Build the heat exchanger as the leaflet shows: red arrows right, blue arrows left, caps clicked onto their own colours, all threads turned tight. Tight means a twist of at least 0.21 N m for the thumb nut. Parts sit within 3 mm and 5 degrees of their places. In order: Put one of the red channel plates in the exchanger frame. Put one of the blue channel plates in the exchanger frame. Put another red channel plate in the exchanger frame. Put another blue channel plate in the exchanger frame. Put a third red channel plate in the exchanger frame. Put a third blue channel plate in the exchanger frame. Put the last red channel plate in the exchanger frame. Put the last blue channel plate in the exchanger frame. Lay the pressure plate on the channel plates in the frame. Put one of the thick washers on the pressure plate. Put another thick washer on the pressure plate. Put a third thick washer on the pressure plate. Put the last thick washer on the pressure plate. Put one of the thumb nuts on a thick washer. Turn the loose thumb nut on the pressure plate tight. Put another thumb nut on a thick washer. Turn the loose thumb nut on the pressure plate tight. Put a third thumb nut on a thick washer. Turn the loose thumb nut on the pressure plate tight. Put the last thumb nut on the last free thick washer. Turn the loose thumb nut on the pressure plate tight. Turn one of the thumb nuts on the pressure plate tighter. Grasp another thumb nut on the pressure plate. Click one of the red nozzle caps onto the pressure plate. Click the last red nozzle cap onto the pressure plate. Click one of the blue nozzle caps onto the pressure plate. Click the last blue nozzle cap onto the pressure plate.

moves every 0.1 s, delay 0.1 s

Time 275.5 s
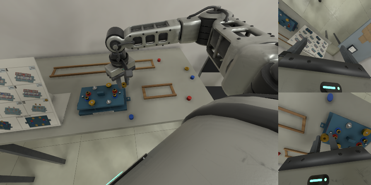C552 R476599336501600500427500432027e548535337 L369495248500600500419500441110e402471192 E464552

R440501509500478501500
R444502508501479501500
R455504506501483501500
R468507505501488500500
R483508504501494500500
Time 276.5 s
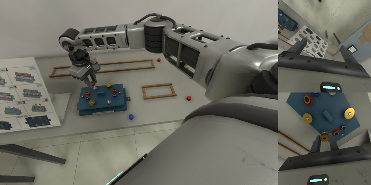C552 R441602340500600500463500407027e512538330 L369495248500600500419500441110e401471192 E464552

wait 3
R500501500
R500503500
R501506500
R501508500
R501510501
R500509500
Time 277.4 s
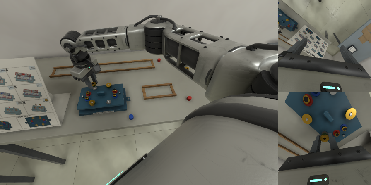C552 R442604340500600500463500407027e512539330 L369495248500600500419500441110e402471192 E464552

R500507500
R500504500
hold
hold
hold
R500501500500525500500
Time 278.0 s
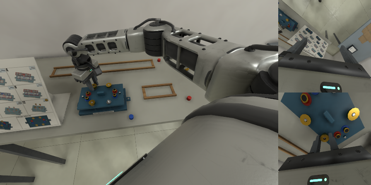C552 R442607341500600500463500407027e512540330 L369495248500600500419500441110e402471192 E464552

R500501500500549500500
R500501500500559500500
R500501500500560500500
R500501500500560500500
R500501500500559500500
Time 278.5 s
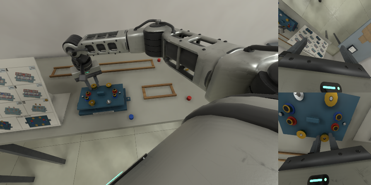C552 R442607340500600500408500461027e512541330 L369495248500600500419500441110e401471192 E464552

R500501500500559500500
R500501500500560500500
R500501500500560500500
R500501500500560500500
R500501500500560500500
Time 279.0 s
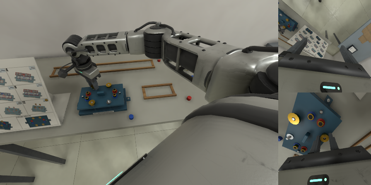C552 R441607340500600500423500564027e512543329 L369495248500600500419500441110e401471192 E464552

R500501500500560500500
R500501500500560500500
R500501500500560501500
R500501500500560500500
R500501500500559500500
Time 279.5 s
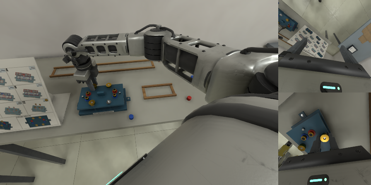C552 R441607340500600500523500597027e512544329 L369495248500600500419500441110e401471192 E464552

R500501500500559500500
R500501500500560500500
R500501500500560500500
R500501500500560500500
R500501500500560500500
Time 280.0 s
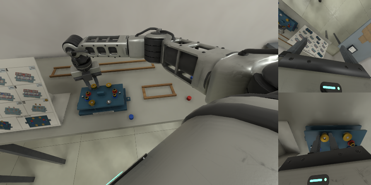C552 R441607341500600500597500524027e512547328 L369495248500600500419500441110e401471192 E464552

R500501500500560500500
R500501500500560500500
R500501500500560500500
R500501500500559500500
R500501500500555500500
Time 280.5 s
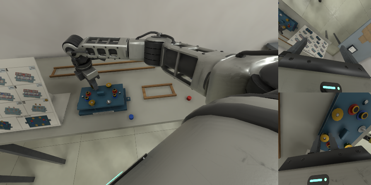C552 R442607340500600500565500424027e512549327 L369495248500600500419500441110e401471192 E464552

R500501500500536500500
hold
hold
hold
R500501500500476500510
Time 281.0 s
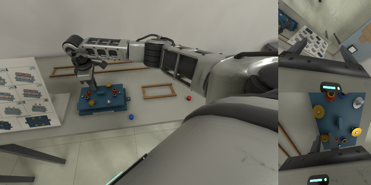C552 R442608340500600500517500402027e512551327 L369495248500600500419500441110e401471192 E464552

R500501500500451500500
R500500500500441500500
R500499501500440500500
R500500500500440500500
R500500500500441500500
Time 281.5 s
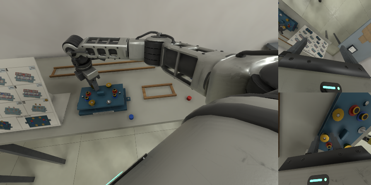C552 R442608340500600500582500443037e512548328 L369495248500600500419500441110e402471192 E464552

R500499500500441500500
R500500500500441500500
R500500501500441500500
R500500500500441500500
R500500500500440500500
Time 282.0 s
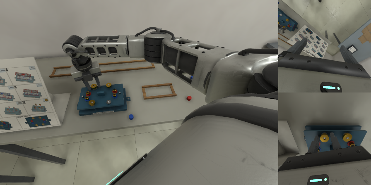C552 R442608340500600500589499546037e512546329 L369495248500600500419500441110e402471192 E464552

R500500500500440500500
R499500500499441500500
R500500500499441500500
R500500500500441500500
R500500500500441500500
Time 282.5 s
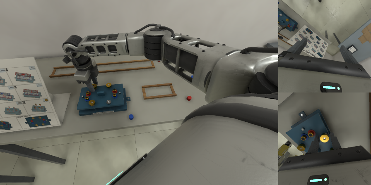C552 R441608340500600500500500600037e512544329 L369495248500600500419500441110e402471192 E464552

R500500500500440500500
R500500500500440500500
R500500500500441500500
R500500500500441500500
R500500500500441500500
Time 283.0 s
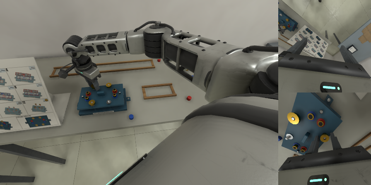C552 R442608340500600500411500545037e512542330 L369495248500600500419500441110e402471192 E464552

R500500500500441500500
R500500500499440500500
R500500500500448500463
R500500500500489500500
R500500500500533500500
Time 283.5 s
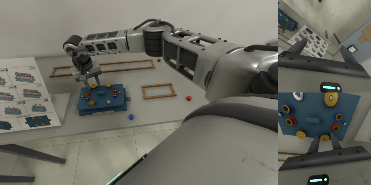C552 R442608340500600500416500445036e512540330 L369495248500600500419500441110e402471192 E464552

R500500500500555500500
R500500500500560500500
R500500500500560500500
R500500500500559500500
R500500500500559500500
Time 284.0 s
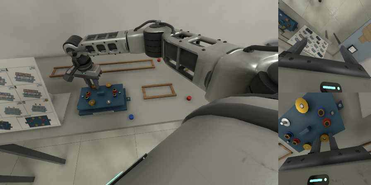C552 R442608340500600500404500528026e512541330 L369495248500600500419500441110e402471192 E464552

R500500500500560500500
R500500500500560500500
R500500500500559500500
R500500500500559500500
R500500500500560500500
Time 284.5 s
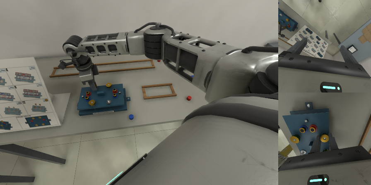C552 R442608340500600500481500598026e512543329 L369495248500600500419500441110e402471192 E464552

R500500500500560500500
R500500500500559500500
R500500500500559500500
R500500500500559500500
R500500500500560500500
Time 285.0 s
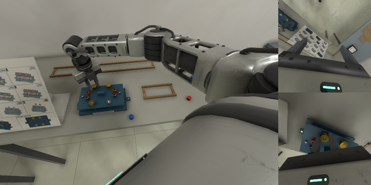C552 R442608340500600500578500562026e512545329 L369495248500600500419500441110e402471192 E464552

R500500500500560500500
R500500500500559500500
R500500500500559500500
R500500500500560500500
R500500500500560500500
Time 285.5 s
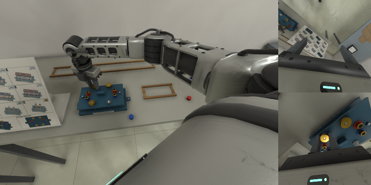C552 R442608340500600500591500459026e512547328 L369495248500600500419500441110e402471192 E464552

R500500500500559500500
R500500500500555500500
R500500500500535500500
R500500500500513500500
hold
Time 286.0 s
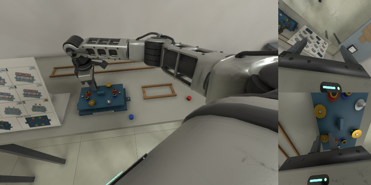C552 R442608340500600500520500402026e512549327 L369495248500600500419500441110e402471192 E464552

hold
R500500500500476500511
R500500500500452500500
R500500500500442500500
R500500500500441500500
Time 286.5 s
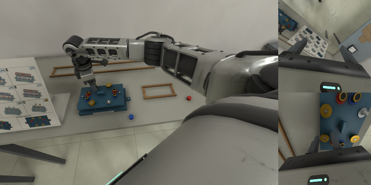C552 R441608340500600500550500413037e512549328 L369495248500600500419500441110e402471192 E464552

R500499501500440500500
R500500500500440500500
R500500500500441500500
R500500500500441500500
R500500500500441501500
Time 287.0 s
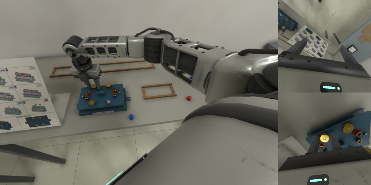C552 R441608340500600500600500504037e512546328 L369495248500600500419500441110e402471192 E464552

R500500500500440500500
R500500500500440500500
R500500500500441500500
R500500500500441500500
R500500500500441500500
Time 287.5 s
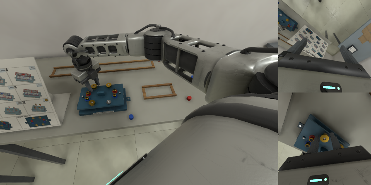C552 R442608341500600500542500591037e512544329 L369495248500600500419500441110e402471192 E464552

R500500500500441500500
R500500500500441500500
R500500500500440500500
R500500500500440500500
R500499500500441500500
